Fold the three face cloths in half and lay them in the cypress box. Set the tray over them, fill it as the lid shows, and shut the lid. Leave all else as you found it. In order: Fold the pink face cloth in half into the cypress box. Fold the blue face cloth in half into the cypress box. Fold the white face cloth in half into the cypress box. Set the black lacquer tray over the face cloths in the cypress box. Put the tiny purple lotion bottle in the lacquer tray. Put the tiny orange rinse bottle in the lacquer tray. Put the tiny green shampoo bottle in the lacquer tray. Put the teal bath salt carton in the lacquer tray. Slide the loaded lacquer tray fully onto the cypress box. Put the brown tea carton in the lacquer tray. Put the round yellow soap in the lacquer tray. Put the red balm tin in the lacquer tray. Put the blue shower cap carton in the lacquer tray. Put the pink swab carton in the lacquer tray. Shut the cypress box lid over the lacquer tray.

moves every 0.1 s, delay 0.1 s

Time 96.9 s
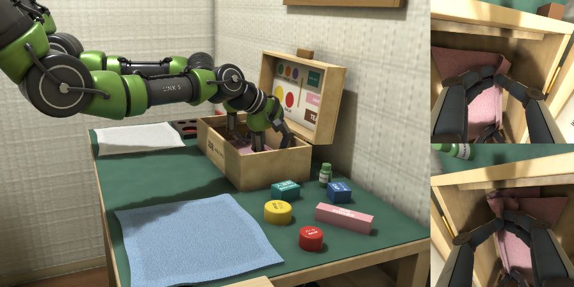C519 R542585474532594511412534468000t500494641i512509645m488510645e437527413 L529585513532594511589466531000t500496641i512479645m488480645e410527494

R499498499 L499498500
R499496499 L499496500
R499494499 L499494500
R499492500 L499492500
R499490500 L499490500
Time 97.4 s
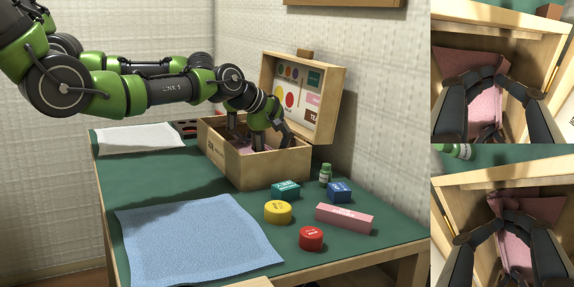C519 R542584474532594511412534468000t500494641i512509645m488510645e437527413 L529584513532594511588466531000t500496641i512479645m488480645e410527494

R499488500 L499488500
R500487500 L499486500
R500485500 L500485500
R500484500 L500484500
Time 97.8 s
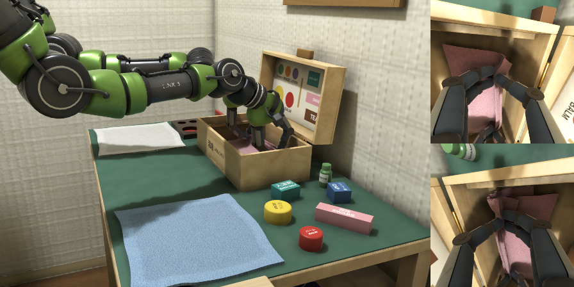C519 R542581474532594511412534468000t500494641i512509645m488510645e437528413 L529581513532594511588466531000t500496641i512479645m488480645e409527494

R500483499 L501483500
R500482500 L501483501
R501482500 L501482501
R501481500 L501481501
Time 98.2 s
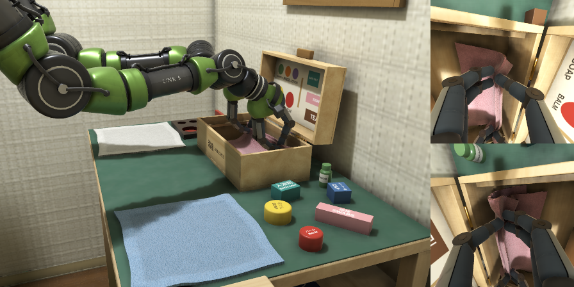C519 R542577474532594511412534468000t500494641i512509645m488510645e437528413 L530576513533594511588466531000t500496641i512479645m488480645e410527494

R501480500 L501480501
R501479500 L501479501
R502478501 L502478501
R502477501 L502477501
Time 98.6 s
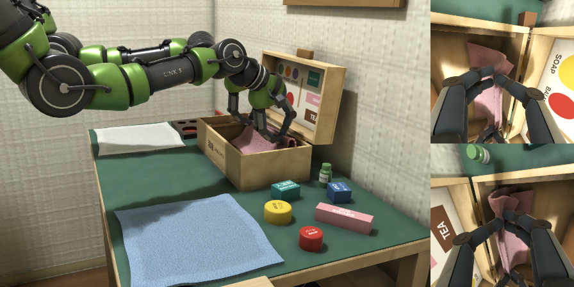C519 R543571474532594511412534468000t500494641i512509645m488510645e437527413 L530571514533594511588466531000t500496641i512479645m488480645e410527495

R503477501 L503477501
R503479501 L503478501
R504480501 L504480501
R504483501 L504483501
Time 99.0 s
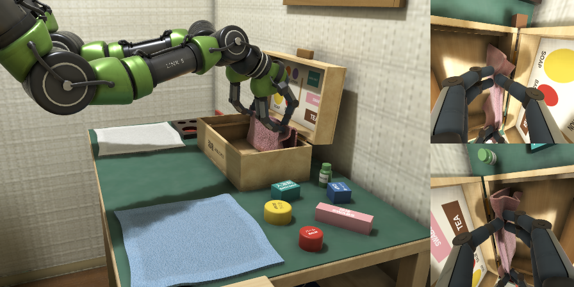C519 R544564475532594511412534468000t500494641i512509645m488510645e439526414 L532564514533594511588466531000t500496641i512479645m488480645e412526495

R505486501 L504487501
R504491501 L504490502
R504494501 L504494502
R504499501 L504498502
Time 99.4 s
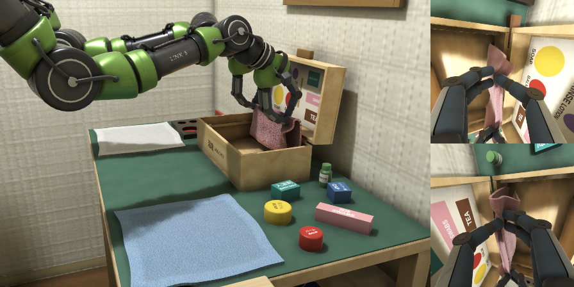C519 R546560475532594511412534468000t500494641i512509645m488510645e441525415 L533560515532594511589466531000t500496641i512479645m488480645e413524495

R504501501 L504501501
R504503501 L503503501
R503503501 L502504501
hold
